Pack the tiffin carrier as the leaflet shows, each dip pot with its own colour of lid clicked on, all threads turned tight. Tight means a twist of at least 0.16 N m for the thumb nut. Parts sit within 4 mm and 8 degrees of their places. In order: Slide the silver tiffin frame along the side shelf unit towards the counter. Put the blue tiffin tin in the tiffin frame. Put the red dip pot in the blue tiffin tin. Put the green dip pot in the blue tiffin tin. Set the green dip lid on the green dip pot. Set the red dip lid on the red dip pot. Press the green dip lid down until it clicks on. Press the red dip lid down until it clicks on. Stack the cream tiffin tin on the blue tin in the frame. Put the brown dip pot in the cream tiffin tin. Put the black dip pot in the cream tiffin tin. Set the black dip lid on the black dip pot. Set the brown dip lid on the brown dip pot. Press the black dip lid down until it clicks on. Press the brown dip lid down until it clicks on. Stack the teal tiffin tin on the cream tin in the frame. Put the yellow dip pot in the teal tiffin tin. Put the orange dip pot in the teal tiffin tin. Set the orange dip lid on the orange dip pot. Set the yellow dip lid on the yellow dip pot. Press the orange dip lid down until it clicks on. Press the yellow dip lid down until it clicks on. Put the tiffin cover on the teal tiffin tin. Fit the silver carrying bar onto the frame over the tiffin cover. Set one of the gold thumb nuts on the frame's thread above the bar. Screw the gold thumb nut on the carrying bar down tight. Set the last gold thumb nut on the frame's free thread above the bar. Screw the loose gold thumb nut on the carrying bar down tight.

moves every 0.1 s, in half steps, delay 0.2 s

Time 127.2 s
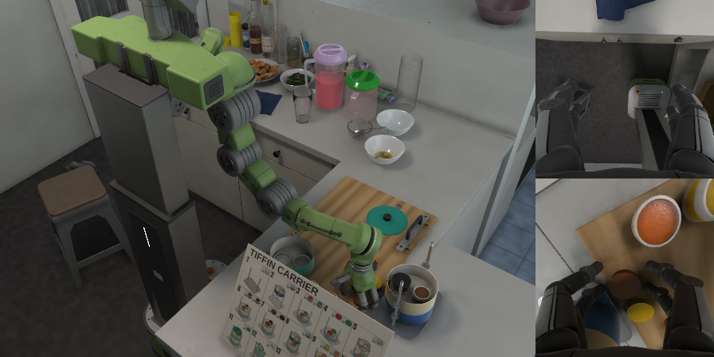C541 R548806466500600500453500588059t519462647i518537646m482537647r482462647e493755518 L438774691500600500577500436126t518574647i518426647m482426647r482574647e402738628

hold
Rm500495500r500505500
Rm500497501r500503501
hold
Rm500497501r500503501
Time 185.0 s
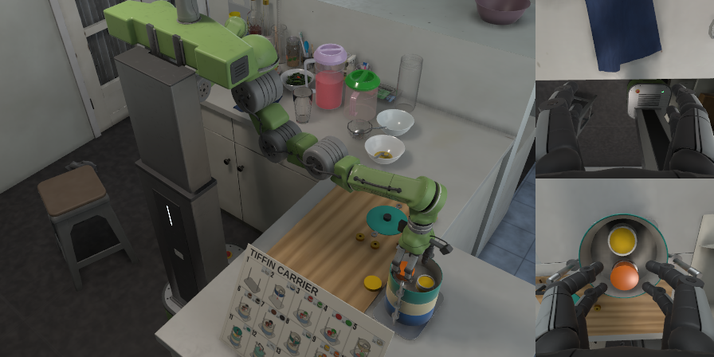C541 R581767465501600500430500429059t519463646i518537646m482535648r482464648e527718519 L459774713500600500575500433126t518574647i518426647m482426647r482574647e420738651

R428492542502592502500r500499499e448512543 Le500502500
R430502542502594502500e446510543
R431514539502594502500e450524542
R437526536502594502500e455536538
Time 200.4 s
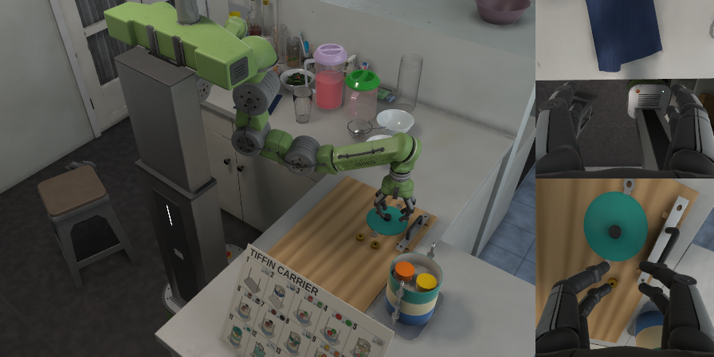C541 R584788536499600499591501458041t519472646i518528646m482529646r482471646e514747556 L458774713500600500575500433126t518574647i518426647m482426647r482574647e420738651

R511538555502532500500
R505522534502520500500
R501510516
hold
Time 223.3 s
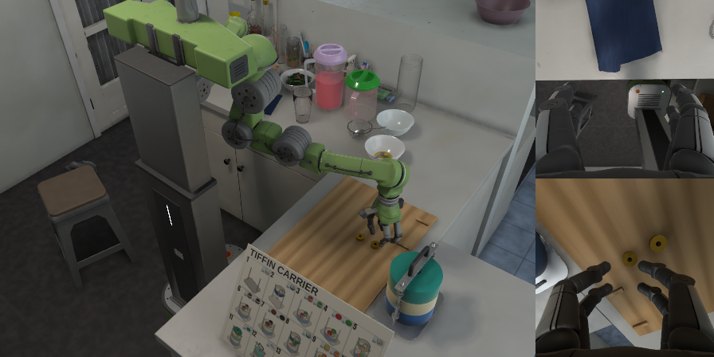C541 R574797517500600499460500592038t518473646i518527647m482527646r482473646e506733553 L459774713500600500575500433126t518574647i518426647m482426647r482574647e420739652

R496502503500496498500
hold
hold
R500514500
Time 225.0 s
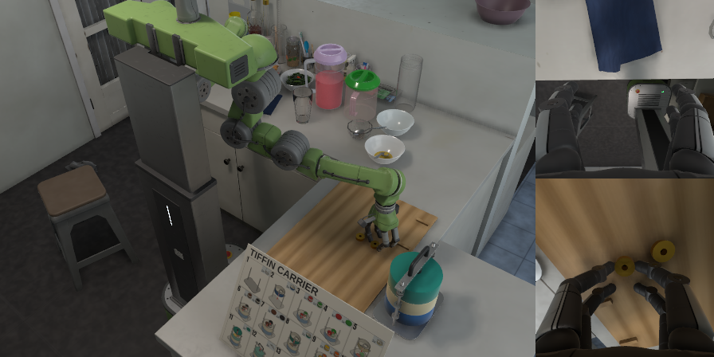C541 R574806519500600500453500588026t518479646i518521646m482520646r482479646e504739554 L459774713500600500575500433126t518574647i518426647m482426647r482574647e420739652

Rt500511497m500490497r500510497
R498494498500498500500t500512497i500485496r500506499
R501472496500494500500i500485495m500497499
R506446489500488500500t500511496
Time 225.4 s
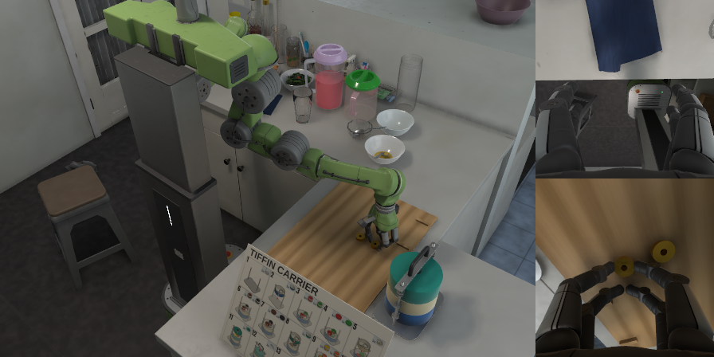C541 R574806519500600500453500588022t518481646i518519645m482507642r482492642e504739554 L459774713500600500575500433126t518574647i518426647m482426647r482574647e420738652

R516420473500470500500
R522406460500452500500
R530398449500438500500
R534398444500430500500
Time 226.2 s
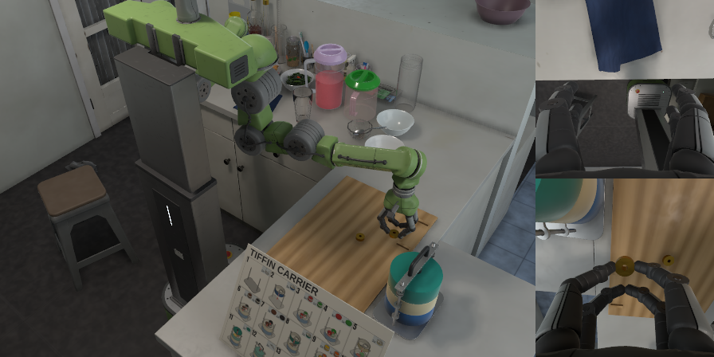C541 R582776506500600500412500547022t518482646i518520646m482507642r482493642e516721545 L459774713500600500575500433126t518574647i518426647m482426647r482574647e420738652

R535410438500422498500
R533424442498426498500
R525458453498440498500
R517490469500458498500
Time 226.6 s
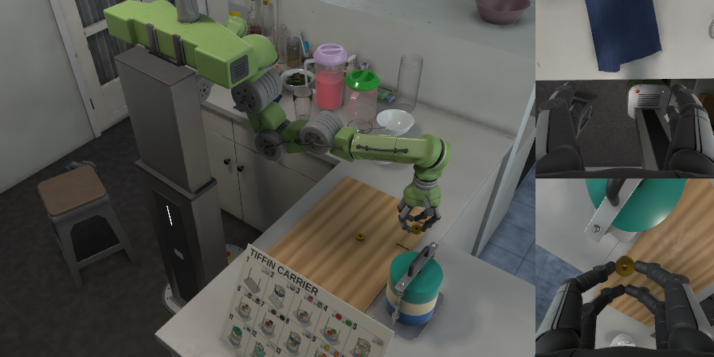C541 R591758493499600501400499493022t518482646i518520646m482507642r482493642e527708535 L459774713500600500575500433126t518574647i518426647m482426647r482574647e420738652

R508512485500478498500
R501516494
R496512499
hold
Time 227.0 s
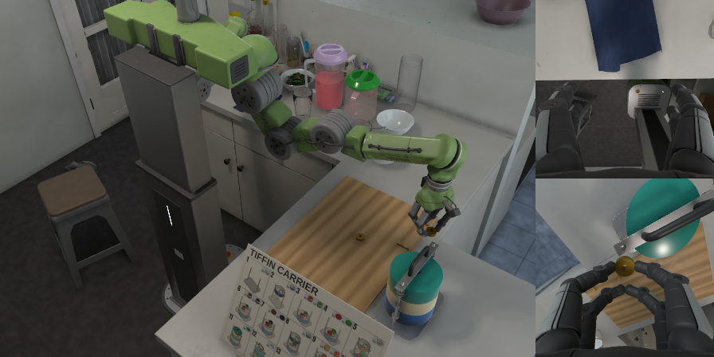C541 R595754486499600501408500462022t518482646i518520646m482507642r482493642e533704529 L459774713500600500575500433126t518574647i518426647m482426647r482574647e420739652

R498498500
hold
R498498498
R502498489
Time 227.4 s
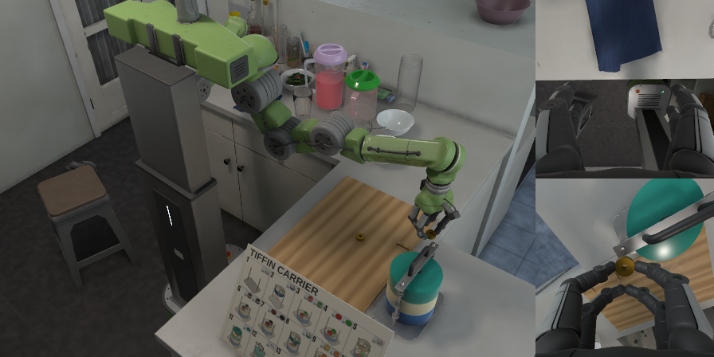C541 R595756486500600500408500462022t518482646i518520646m482507642r482493642e533706529 L459774713500600500575500433126t518574647i518426647m482426647r482574647e420739652

R507500483
R507502483e512506486
R504502485e508514489 Le500498500
R499504492e505518493 Le500496500
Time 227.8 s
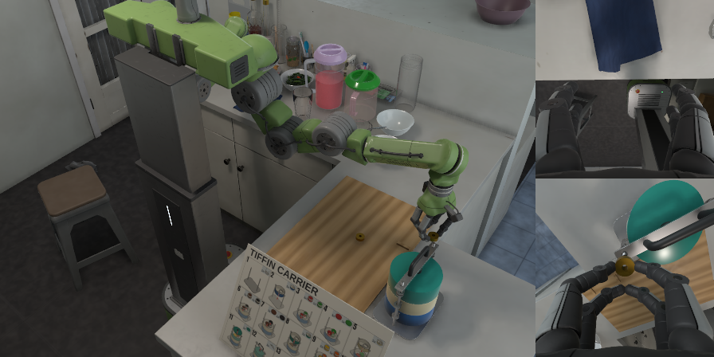C541 R597756483500600500408500462022t518482646i518520646m482507642r482493642e535705527 L459774713500600500575500433126t518574647i518426647m482426647r482574647e420739652

R498504498
R496510501
R496510501
R496512501
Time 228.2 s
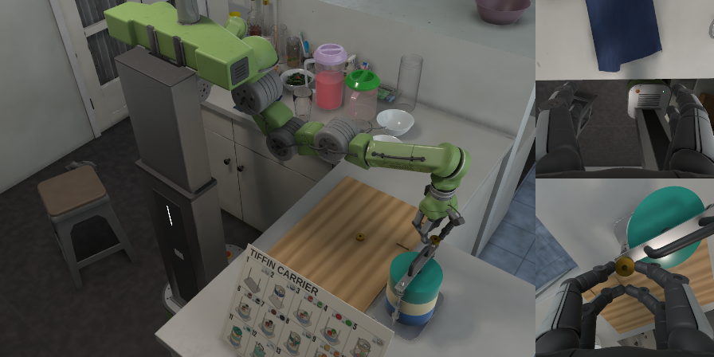C541 R597758482500600500408500462022t518482646i518520646m482507642r482493642e535708526 L459774713500600500575500433126t518574647i518426647m482426647r482574647e420738652

R498510500
R498506500
hold
hold
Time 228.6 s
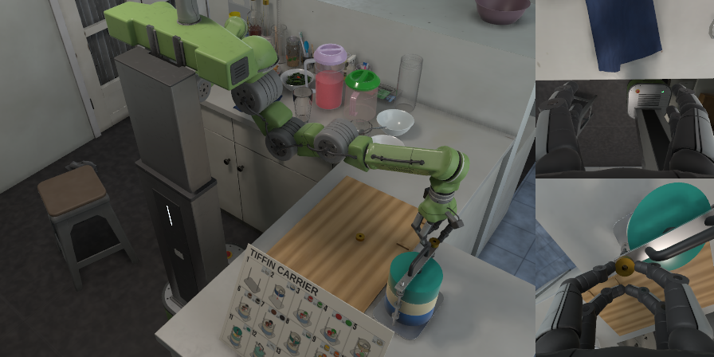C541 R597760482500600500408500462022t518482646i518520646m482507642r482493642e535710526 L459774713500600500575500433126t518574647i518426647m482426647r482574647e420738652

R504498501500548500500
R512500502500598500500
R516500499500624498500
R515498495500626498500
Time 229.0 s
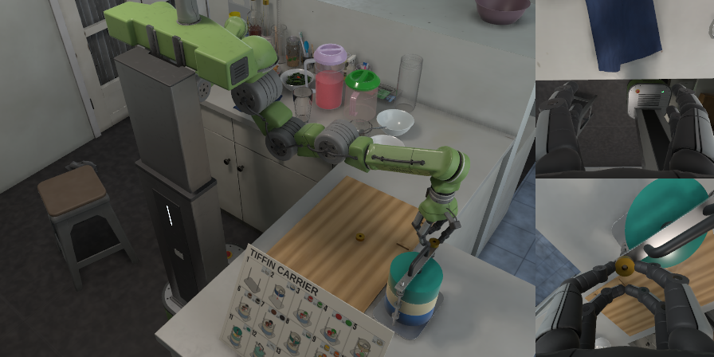C541 R598760482500600500402500483022t518482646i518520646m482507642r482493642e536710526 L459774713500600500575500433126t518574647i518426647m482426647r482574647e420738652

R513498490500626500500
R510500486500626500500
R508500485500626500500
R503498483500626498500
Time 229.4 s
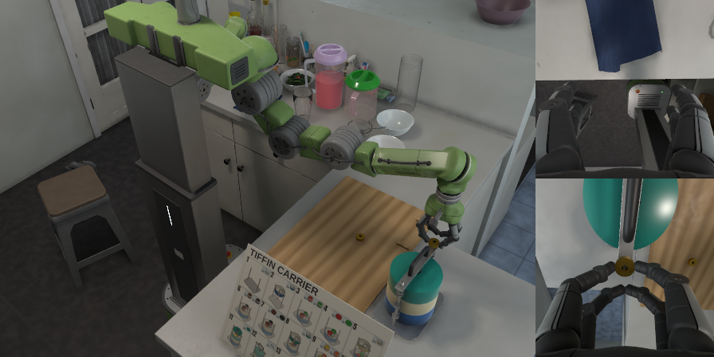C541 R602760481500600500432500574022t518482646i518520646m482507642r482493642e540715524 L459774713500600500575500433126t518574647i518426647m482426647r482574647e420738652

R499498482500626498500
R495500483500618500500
R494500489500576500500
R495498495500530500500
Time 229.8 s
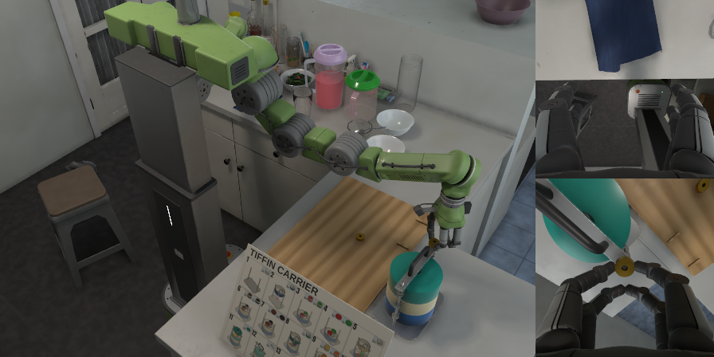C541 R603760477500600500504500600022t518481646i518519646m482507642r482493642e542717522 L459774713500600500575500433126t518574647i518426647m482426647r482574647e420738651

hold
hold
R496500501t500508497i500487496m500498499r500502499
R496500503500490500500t500503499i500496499m500499500r500501500
R497498509500450500500t500499500i500501500m500501500r500499500
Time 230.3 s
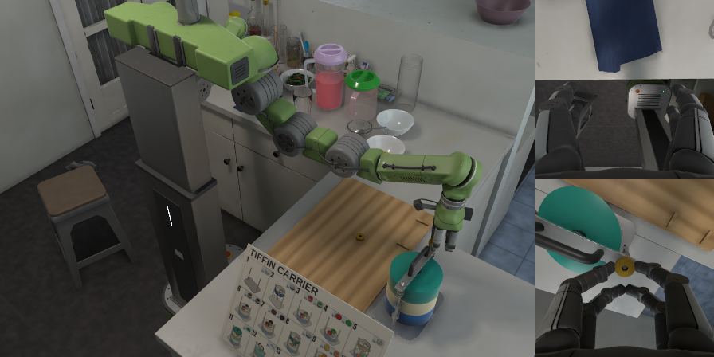C541 R603760476500600500526500596022t518482646i518519646m482507642r482493642e543718520 L459774713500600500575500433126t518574647i518426647m482426647r482574647e420738652

R498498514500406500500t500499500i500501500r500498500
R497498519500380498500t500498500i500502500m500502500r500498500
R493498519500374500500t500498500i500502500m500503500r500497500
R487498518500374500500t500498500
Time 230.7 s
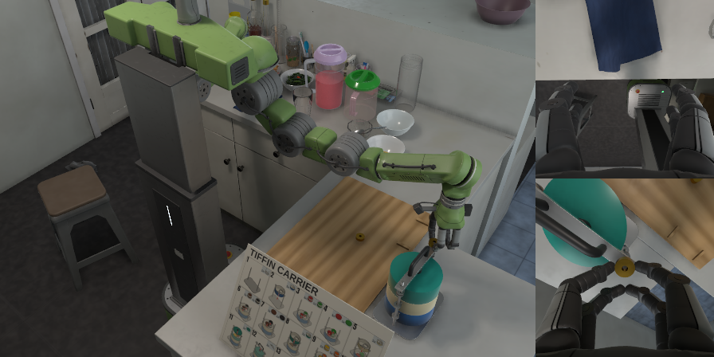C541 R603760478500600500494500600026t518480646i518521646m482508642r482492642e542717522 L459774713500600500575500433126t518574647i518426647m482426647r482574647e420738652

R482496515500374500500i500501500m500506501r500494501e484494513
R480498511500374500500m500509503r500491503e485498510
R479498507500374500500m500510503r500490503
R478498503500374500500m500508503r500492503
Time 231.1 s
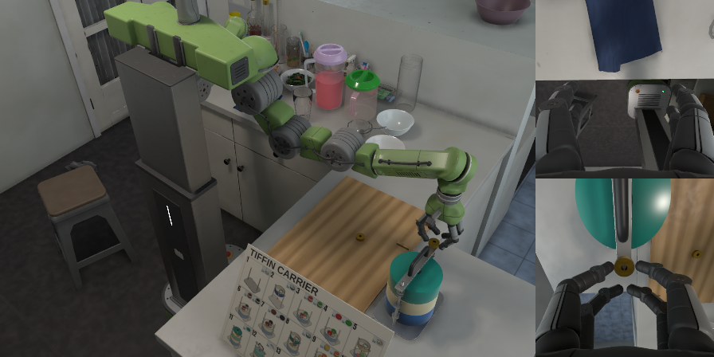C541 R601760482500600500418500557030t518478646i518523646m482511642r482489642e539716525 L459774713500600500575500433126t518574647i518426647m482426647r482574647e420738651

R480498499500384500500m500505502r500495502
R486498498500424500500m500503501r500497501
hold
R496498499
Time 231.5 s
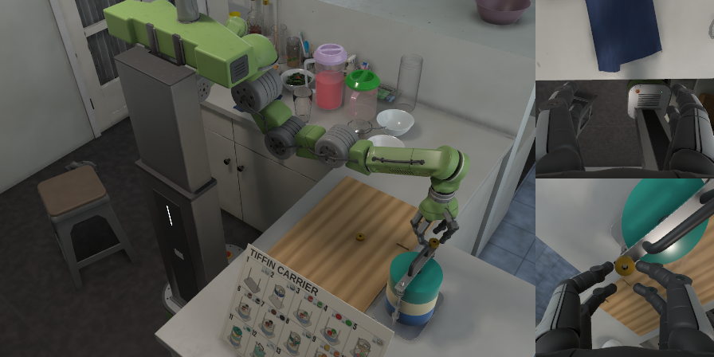C541 R597760482501600500403500474030t518477646i518523646m482521646r482479646e536714526 L459774713500600500575500433126t518574647i518426647m482426647r482574647e420738651

R496498499500500502500r500499500
hold
R498496500500500500500
hold
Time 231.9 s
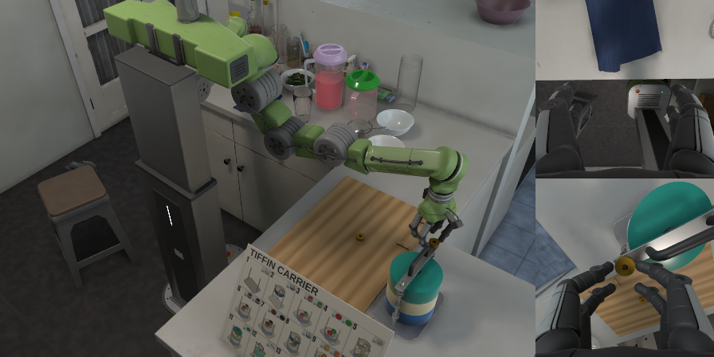C541 R597760482500600500408500461030t518477646i518523646m482522646r482478646e535713526 L459774713500600500575500433126t518574647i518426647m482426647r482574647e420738651

hold
Rt500504500i500495500m500496500r500504500
R498498500500502500500
Rt500504500r500504500
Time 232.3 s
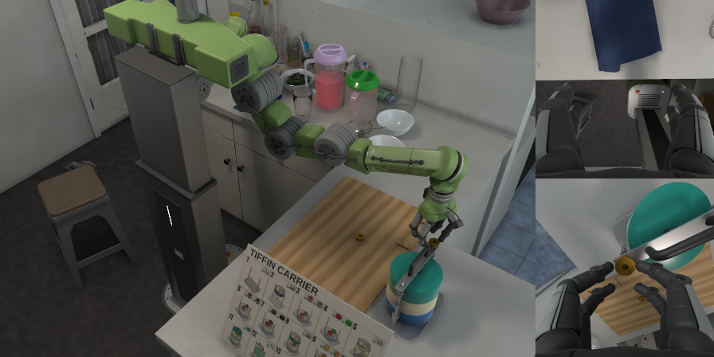C541 R597760482500600500408500461030t518478646i518523646m482522646r482477646e535713526 L459774713500600500575500433126t518574647i518426647m482426647r482574647e420738651

R498498500500502500500t500499500i500501500m500496500r500505500
R498498500500502500500m500496500
R498500500500510498500t500504499i500492498m500495499r500505499
R504500501500548498500t500509497i500485495m500491496r500510496
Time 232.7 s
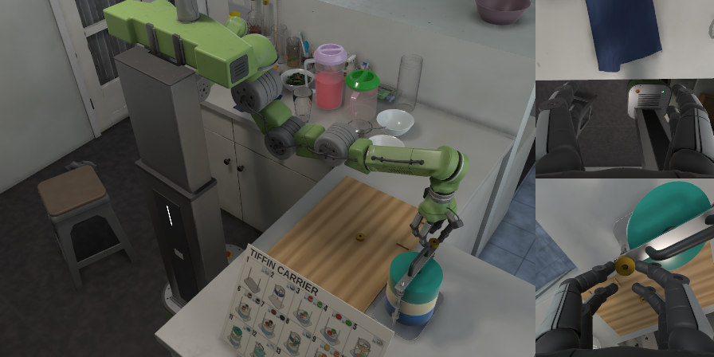C541 R597760482500600500407500463026t518480646i518522647m482518646r482482646e536713526 L459774713500600500575500433126t518574647i518426647m482426647r482574647e420738651

R510498500500592500500t500512496i500481493m500487494r500513494
R516498499500616500500
R517498495500624500500t500513496i500483494r500507497
R515498492500626498500m500496499
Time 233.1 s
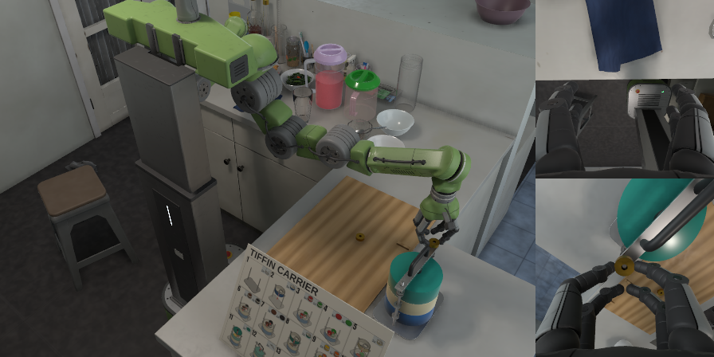C541 R599760482500600500401500516022t518481646i518519646m482507642r482494642e538715526 L459774713500600500575500433126t518574647i518426647m482426647r482574647e420738651

R512498486500626498500
R507498483500626498500i500482494
R503498481500626500500
R501498480500626500500
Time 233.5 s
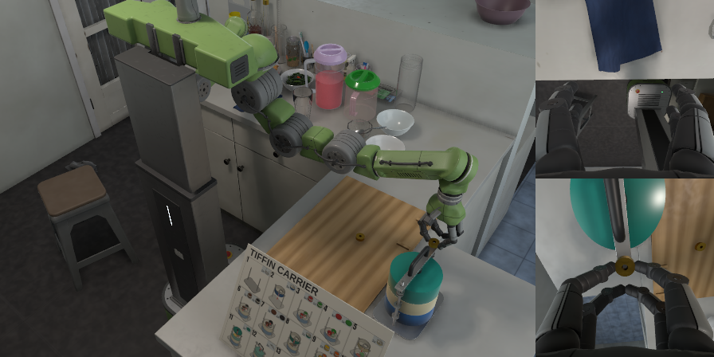C541 R602760480500600500441500581022t518482646i518520646m482507642r482494642e541717524 L459774713500600500575500433126t518574647i518426647m482426647r482574647e420738651

R497498482500618500500
R494498489500576498500
R495498495500530498500
hold
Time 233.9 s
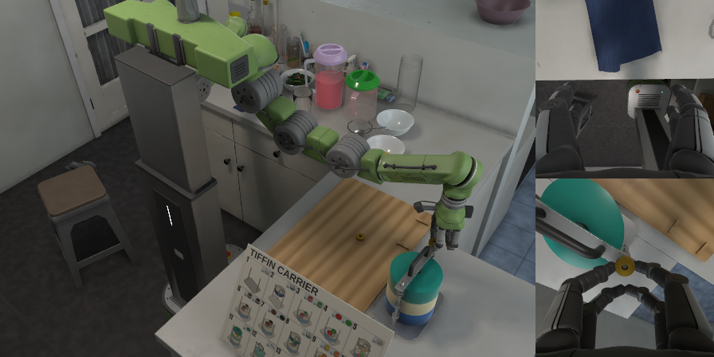C541 R603760476500600500524500597022t518482646i518520647m482506642r482494642e543719520 L459774713500600500575500433126t518574647i518426647m482426647r482574647e420738651

R496498501
Rt501509497i500486495m500497499r500503499
Rt500503499i500495499m500499500r500501500
R496498503500490500500t500499500i500501500m500501500r500499500
R497498509500450500500t500499500i500501500m500501500r500499500
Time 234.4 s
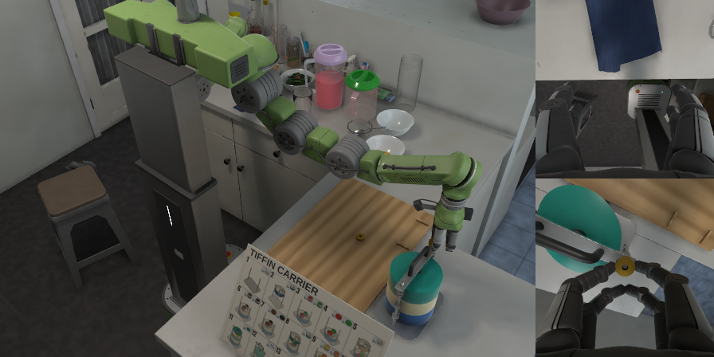C541 R603760476500600500526500596022t518482647i518520647m482507642r482494642e543719520 L459774713500600500575500433126t518574647i518426647m482426647r482574647e420738651

R498498514500406500500t500498500i500502500m500502500r500498500
R495498519500380500500t500498500i500502500m500503500r500497500
R491498520500376500500t500496500i500503500m500504500r500496500
R487498518500374500500t500498500m500505501r500495501
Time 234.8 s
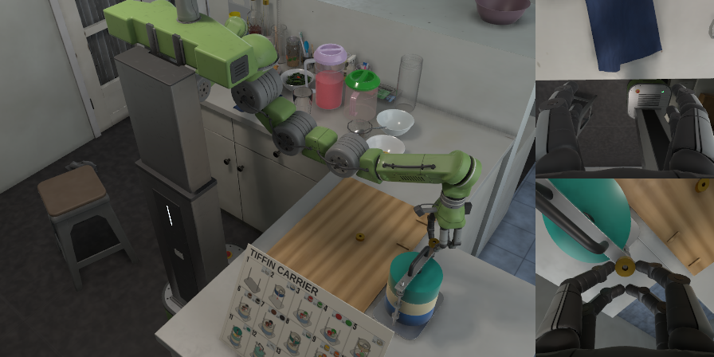C541 R603760478500600500482500598027t518480647i518523647m482508643r482492643e542719521 L459774713500600500575500433126t518574647i518426647m482426647r482574647e420738651

R484498515500374500500i500500499m500509503r500491503
R482498511500374500500m500509503r500491503
R479498507500374500500m500508503r500492503
R476498504500374500500i500499500m500506501r500494501
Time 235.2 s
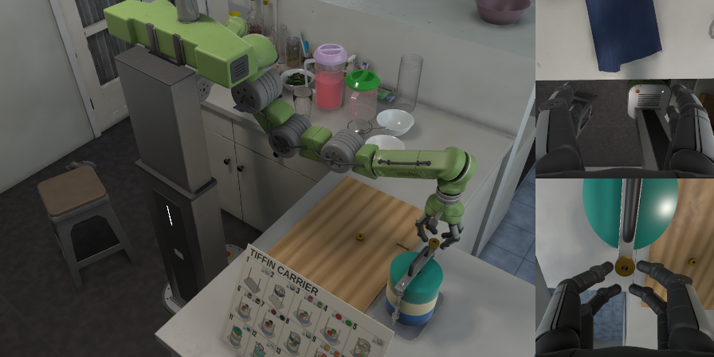C541 R601760482500600500412500548031t518477647i518524647m482515644r482485644e540717524 L459774713500600500575500433126t518574647i518426647m482426647r482574647e420738651

R478498500500384500500m500504501r500496501
R486498498500424500500e490478502 Le500502500
hold
hold
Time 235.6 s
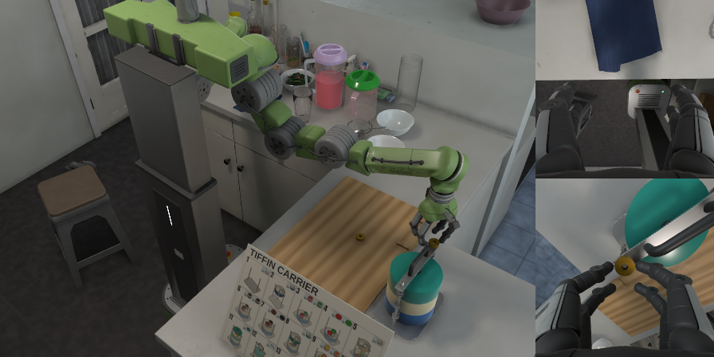C541 R597760482500600500406500467030t518477647i518523646m482522646r482478646e536715526 L459774713500600500575500433126t518574647i518426647m482426647r482574647e420738651

hold
Rt500503500i500498500m500497500r500503500
R496496501500502500500t500505500i500496500m500495500r500505500
Rt500505500i500495500
R496498499500502500500t500505500i500500501m500495500r500505500
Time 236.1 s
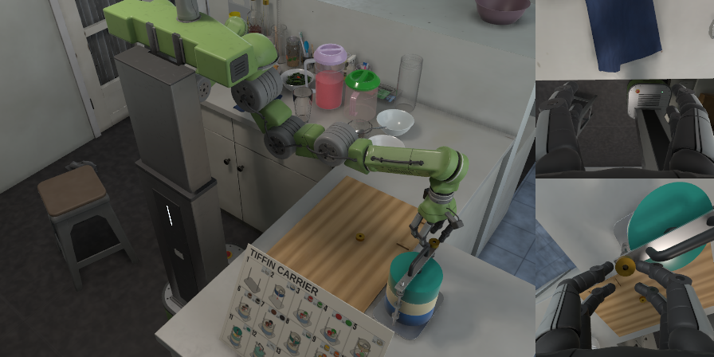C541 R597761482500600500408500462028t518479647i518522646m482522647r482478647e535713526 L459774713500600500575500433126t518574647i518426647m482426647r482574647e420738651

R498498498500502500500t500503499i500497499m500498499r500502499
R498498500500510500500t500507497i500490496m500492497r500508497
R504500501500550500500t500511496i500483494m500487495r500513495
R512498500500592500500t500512495i500483493m500487494r500513494
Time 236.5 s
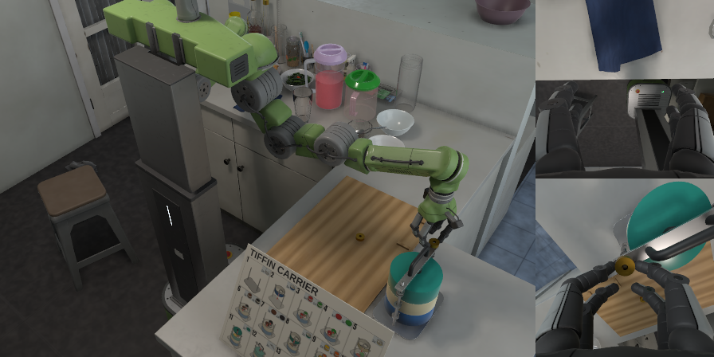C541 R597760482500600500407500463024t518481647i518521647m482516646r482484646e535713526 L459774713500600500575500433126t518574647i518426647m482426647r482574647e420738652

R516498497500616500500t501513495i500483494m500490496r500510496
R515498495500624498500i500482494
R515498490500626498500
R512498486500626500500
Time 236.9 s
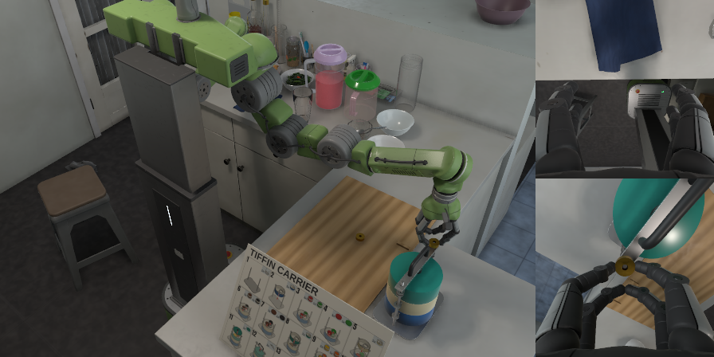C541 R599761482500600500401500516022t518482646i518520646m482506642r482494642e538715525 L459774713500600500575500433126t518574647i518426647m482426647r482574647e420738651

R507498483500626500500
R503498481500626500500
R499498480500626498500
R495498481498618500500
